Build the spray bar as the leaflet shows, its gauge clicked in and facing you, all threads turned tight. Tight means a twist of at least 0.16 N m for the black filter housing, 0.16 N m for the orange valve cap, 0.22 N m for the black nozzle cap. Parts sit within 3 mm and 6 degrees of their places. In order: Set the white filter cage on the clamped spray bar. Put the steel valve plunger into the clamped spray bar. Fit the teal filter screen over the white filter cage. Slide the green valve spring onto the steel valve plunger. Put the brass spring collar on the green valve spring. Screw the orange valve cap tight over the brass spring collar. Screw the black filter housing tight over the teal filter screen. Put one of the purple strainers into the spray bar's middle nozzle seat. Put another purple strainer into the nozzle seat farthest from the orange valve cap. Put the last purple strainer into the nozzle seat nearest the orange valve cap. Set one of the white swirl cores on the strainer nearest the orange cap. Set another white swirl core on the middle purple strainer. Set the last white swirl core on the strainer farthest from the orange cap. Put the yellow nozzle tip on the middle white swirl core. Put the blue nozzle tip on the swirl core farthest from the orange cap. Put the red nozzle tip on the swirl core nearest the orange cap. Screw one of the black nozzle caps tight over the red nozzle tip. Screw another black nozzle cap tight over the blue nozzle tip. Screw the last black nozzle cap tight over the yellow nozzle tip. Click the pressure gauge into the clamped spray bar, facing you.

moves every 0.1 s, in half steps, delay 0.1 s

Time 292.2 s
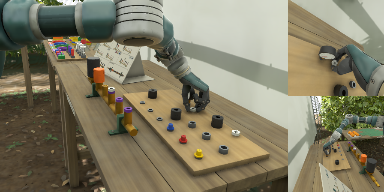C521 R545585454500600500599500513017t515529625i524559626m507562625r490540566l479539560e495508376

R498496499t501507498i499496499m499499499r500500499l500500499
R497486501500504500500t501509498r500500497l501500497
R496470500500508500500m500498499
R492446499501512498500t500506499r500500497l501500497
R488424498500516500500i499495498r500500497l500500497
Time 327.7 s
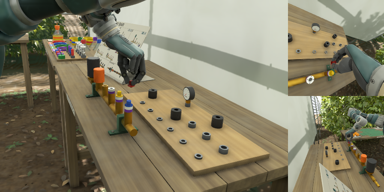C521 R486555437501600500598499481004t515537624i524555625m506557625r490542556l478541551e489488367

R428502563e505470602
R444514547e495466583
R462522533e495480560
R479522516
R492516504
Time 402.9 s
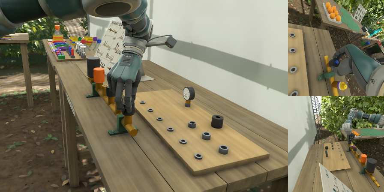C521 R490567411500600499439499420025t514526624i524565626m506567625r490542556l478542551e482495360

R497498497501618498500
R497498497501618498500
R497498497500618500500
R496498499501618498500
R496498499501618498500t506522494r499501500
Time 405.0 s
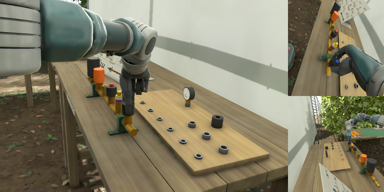C521 R490567410500600500496500600029t514524624i524568626m505569625r490543556l478542551e459507313

R498498499498446499500t501498500i500502500m500502500e526510522
R500498500500414500500t501494500i500508500m500507500r500499502l500499502
R499498502500394500500i499507499m501507500r500498504l500499503
R499498502502386501500t500497500i499504499m501504500r501497504l501498506
R497498501502382501500t500499500m501499500r500499505l501499503
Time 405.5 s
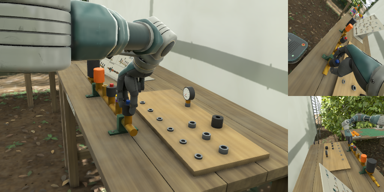C521 R490567410500600500438500578042t515519624i524576626m506577626r490541559l478541553e470507326

R497498501502382501500i500499500r500500504l501498503
R500498500500384500500r500500504l501499503e549482593
R500498500498384499500r500500502
R500498500498382499500r500500502l500500502
R498498499500382500500e523488570
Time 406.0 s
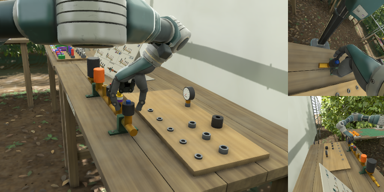C521 R490567410499600500401499486041t515518624i524575625m506575625r490540565l479539558e481504348

R498498499501384498500l500500501e513466562
R498498499501384498500e506454553
R497498501500384500500e500450545
R498498499498384499500e495454530
R498498499500382500500
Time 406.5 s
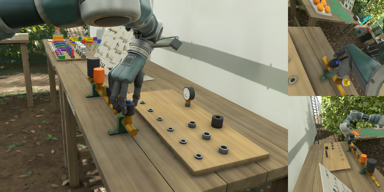C521 R490567410499600500462500407041t515518624i524575625m506575625r490540566l479539559e482493361

R498498499500382500500e492478488
R497500501500384500500
R497500503500384500500
R496500500499384502500
R496500500501384503500
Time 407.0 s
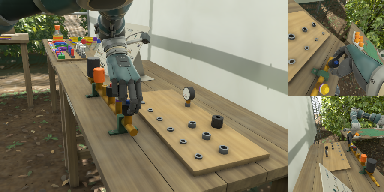C521 R490567410500600500562500421041t515518624i524575625m506575625r490540566l479539560e479490352

R496500500502384501500
R495500502502384501500e452554376
R497500503502384501500
R497500501502386501500
R497498501503392499500
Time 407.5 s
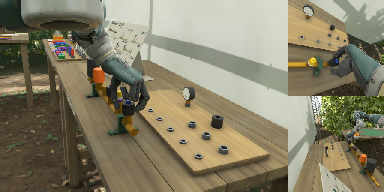C521 R490567410499600499597501523041t515518624i524575625m506575625r490540566l479539560e467501323

R497498501503400499500
R501498503503426499500
R502498501503464499500
R502500501502490501500
R497500501
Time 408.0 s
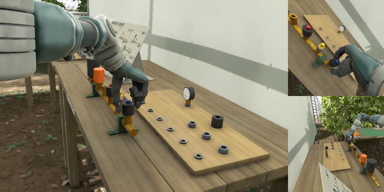C521 R490567410501600500572500569041t515518624i524575625m506575625r490540566l479539560e458509312

hold
Rt500505500i500495500m500495500
R498500499500502500500
Rt500505500i500495500m500495500
R497500501500502500500t500505500i500495500m500495500
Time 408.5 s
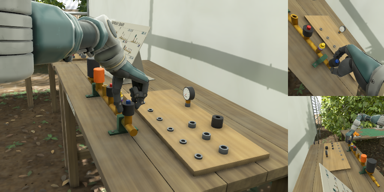C521 R490567410500600500573500569033t515523625i524571625m506571625r490540566l479539560e457509312

R497500501500504500500t500505500i500499500m500494500
Rt500502500m500500499
Rt501508498i499495499m500496498r500500499l500500499
R497500501500502500500t502516496i499491498m499492497r500500497l501500497
R497498501498524499500t502521493i499488497m499488496e511508506
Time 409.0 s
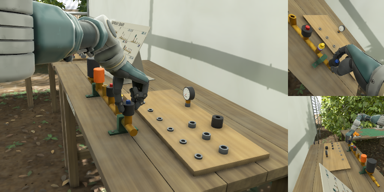C521 R490567410500600500574500567027t515526624i524568625m506569625r490540565l479539558e458509312

R497498501498560499500r500500497l501501497
R497498501498588499500t502521494i498488497m500488496r500500497e554496554
R499498502498604499500l500500498
R499498502498612499500r500500497l500500498e577472601
R498498499499618497500e571462612
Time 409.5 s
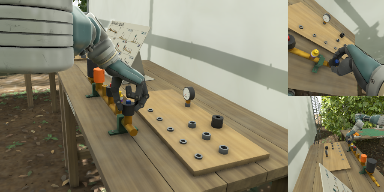C521 R490567411499600500600501509026t515526624i524567625m506567625r490540561l479540555e472506329

R498498499499618497500t502522493m499490496r500501497l500501498e558466613
R498498499498618499500e542452612
R499498497497618501500e524428603
R501496498496618499500r500501498l500501499e515444587
R499496497496618499500e509466563
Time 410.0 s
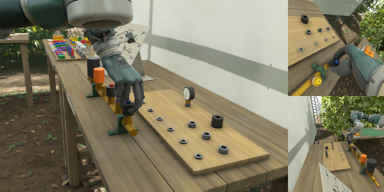C521 R490567411500600501558501419026t514525624i523567625m506567625r490541557l479541552e481493356

R500496496498618499500e505484543
R499496497500618500500i499490497m500491497r499501499l500501499
R499496497500618500500
R499496497500618500500e502514490
R499496497501618498500
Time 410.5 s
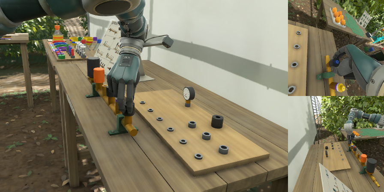C521 R490568411500600500460500409026t513525624i524566625m506567625r490543556l478542551e482493361

R496496499501618498500t506523493m500490496
R496496499501618498500
R498498499500620500500
R498498499503620499500
R498498499503618499500
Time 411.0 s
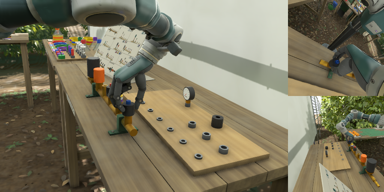C521 R490568411500600499401500489026t513526624i524566625m506567625r490543556l478542551e479498346

R496498499501618498500
R496498499501618498500
R496498499501620498500e441532401
R496498499503618499500
R498498499503610499500
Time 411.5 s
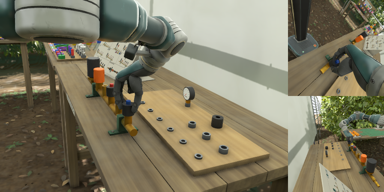C521 R490567410500600498440501580026t513526624i524566625m506568625r490543556l478542551e467504322

R497498501501602498500
R497498503501572498500t506521494m500488496
R497498501503534497500
R497498501
hold
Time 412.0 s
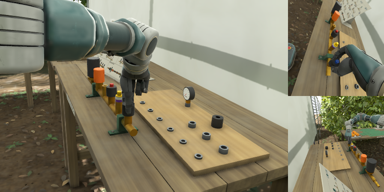C521 R490567410500600500497500600026t514526624i524567625m507568625r490543556l478542551e459507313

Rt505520495i498490498m499490497
Rt502509498i499496499m500496499
R496498500500498500500t499500500i500501500m500501500
Rt500499500e499510497
Rt500499500i500501500m500501500
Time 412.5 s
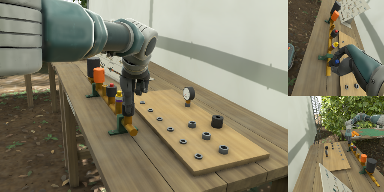C521 R490567410499600499496500600029t513524624i524568625m507569626r490543556l478542551e459508314

R498498499501498498500t501499500i500502500m500502500
R498498499501496498500t501497500i500504500m500504500
R500498500500470500500t501495500i500505500m500506500r500500503l501498503e512504509
R500500500500432500500i500504500m500504500r500499503l501497504
R499500502500402500500m500501500r500498507l500499504
